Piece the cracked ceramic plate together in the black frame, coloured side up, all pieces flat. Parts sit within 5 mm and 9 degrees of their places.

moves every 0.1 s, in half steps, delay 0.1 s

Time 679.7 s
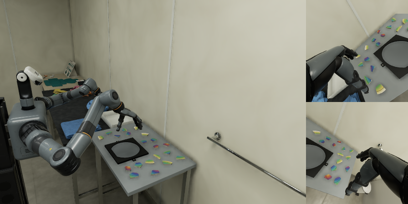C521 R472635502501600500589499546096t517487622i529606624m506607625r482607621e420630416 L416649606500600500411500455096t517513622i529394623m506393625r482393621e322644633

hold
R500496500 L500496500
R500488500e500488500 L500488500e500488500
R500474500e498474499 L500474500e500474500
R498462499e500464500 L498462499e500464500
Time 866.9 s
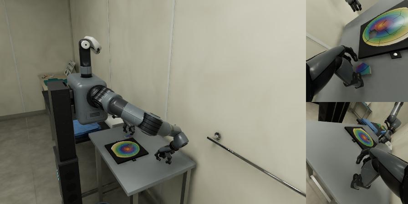C521 R526706522500600500421500561020t517521608i526571609m506544575r487541566e503605455 L460710619500600500414500551023t517481608i526426609m506456575r487460566e369612656

L500508500
hold
L497502501
hold
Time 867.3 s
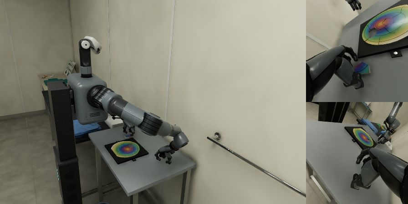C521 R526706522500600500421500561020t517521608i526571609m506544575r487541566e503605455 L460712619501600500414501550024t517482607i526426609m506456575r487459567e369614656

hold
L500500500
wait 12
L500504500
L499508502
L499510502
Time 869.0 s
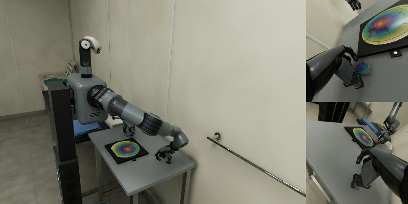C521 R526706522500600500421500561020t517521608i526571609m506544575r487541566e503605455 L459712619501600500414501550024t517482607i526426609m506456575r487459567e369614655

L500512500
L500510500
L500506500
L500504500
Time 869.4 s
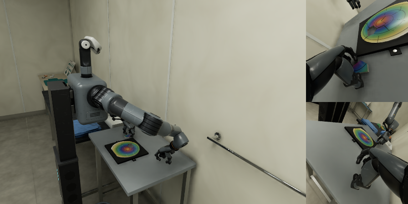C521 R526706522500600500421500561020t517521608i526571609m506544575r487541566e503605455 L459715619500600500414500550024t517482607i526426609m506456575r487459567e370615655

hold
hold
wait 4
Lt500495500i499505500
hold
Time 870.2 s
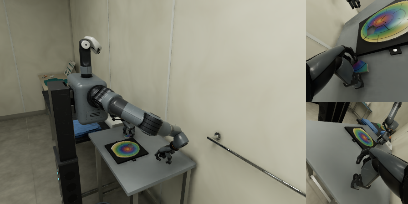C521 R526706522500600500421500561020t517521608i526571609m506544575r487541566e503605455 L459715619501600500414500550024t517482607i526426609m506456575r487459567e370616655

L500502500i500505499
Lt500498500i499505499
Lt500503500i500501500
Lt501496499i500506498m500500498r500500498
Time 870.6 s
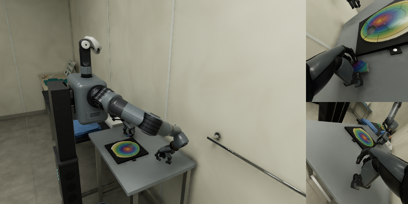C521 R526706522500600500421500561020t517521608i526571609m506544575r487541566e503605455 L459715619501600500414501550017t517478608i526431609m506456575r487459567e370616655

Lt501488496i499512494m500500497r500500497
Lt501489497i499510495m500500497
Lt501487496i499513495m500500497r500500497
Lt502487496m500500497r500500497
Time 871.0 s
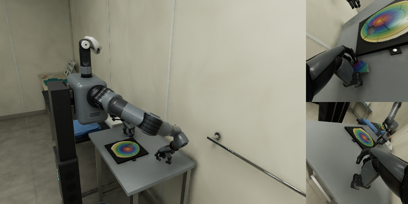C521 R526706522500600500421500561020t517521608i526571609m506544575r487541566e503605455 L459715619501600500414500550017t516478608i526432609m506456572r487459564e370616655

Lt503486495i499514494m500500497r500500497
Lt503486495i499515493m500500497r500500497
hold
L500500500t504485494i499516492m500500497r500499498
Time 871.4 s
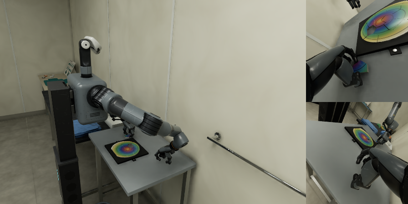C521 R526706522500600500421500561020t517521608i526571609m506544575r487541566e503605455 L459715619500600500414500550017t516477608i526432609m506456568r487459560e370616655

L500492500
L500484500t504483494i499517492m500500497r500499498
L501476496500504500500
L502474487500514500500t504482493i499518491m500499498r500499499
